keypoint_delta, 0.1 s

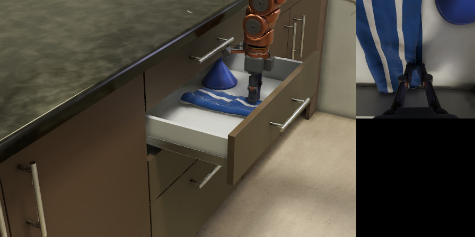R 209 755 1550, -2 100 1, 43 0 90, 17. Camera 779, -1 47 88, 100 2 0

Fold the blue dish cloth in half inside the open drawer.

R501491501497500496501501504
